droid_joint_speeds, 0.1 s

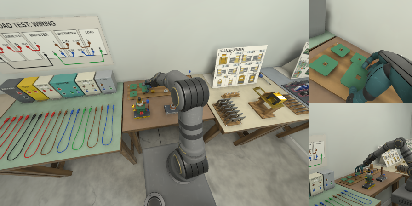R joints -5 24 0 102 50 19 -29, 575 117 67, 1 39 -92, 100 -3 0, 32, tips 13 9 93, 13 70 93, 6 37 53. Torso joints 476. Base. Head -10 52. Camera 14 146 613, 61 -11 -79, -17 -99 0

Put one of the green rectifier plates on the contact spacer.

[0.21, -0.66, -0.11, 0.46, -0.09, 0.33, -0.09, 0.79, 0.000, 0.000, 0.000, 0.000, 0.000, 0.000, 0.000, 0.000, 0.000, 0.000, 0.000, 0.000, 0.00, 0.00, 0.00]
